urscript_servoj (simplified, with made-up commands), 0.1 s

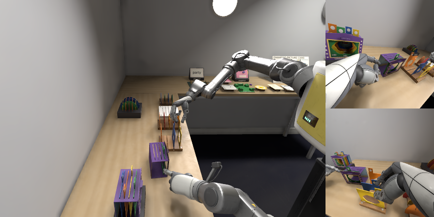R joints 27 88 -54 119 61 -10 65, 577 -338 983, 6 64 -76, 100 1 8, 16, tips 16 35 134, 25 66 136, 7 67 136, -11 43 72. L joints 44 47 -70 109 29 -24 96, 605 4 927, -14 -75 -64, -98 19 -1, 0, tips 27 -85 102, 31 -119 131, 6 -43 70, -10 -40 64. Torso joints 780. Base. Camera 712 522 1496, -4 -89 -46, -100 4 2
right: servoj([0.4656, 1.5277, -0.9424, 2.0838, 1.0633, -0.1740, 1.1413])
right: rq_move(217)
right: set_thumb([0.016, 0.035, 0.134])
right: set_index([0.025, 0.066, 0.136])
right: set_middle([0.007, 0.067, 0.136])
right: set_ring([-0.011, 0.043, 0.072])
left: servoj([0.7595, 0.8192, -1.2154, 1.8987, 0.4981, -0.4191, 1.6702])
left: rq_move(255)
left: set_thumb([0.027, -0.085, 0.102])
left: set_index([0.031, -0.119, 0.131])
left: set_middle([0.006, -0.043, 0.070])
left: set_ring([-0.010, -0.040, 0.064])
set_torso([0.780])
set_base([0.000, 0.000, 0.0000])

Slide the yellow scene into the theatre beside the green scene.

right: servoj([0.4512, 1.5190, -0.9340, 2.0791, 1.0481, -0.1740, 1.1455])
right: rq_move(218)
right: set_thumb([0.015, 0.035, 0.134])
right: set_ring([-0.011, 0.043, 0.071])
left: set_thumb([0.028, -0.086, 0.103])
left: set_middle([0.005, -0.043, 0.070])
set_base([0.000, 0.000, 0.0001])
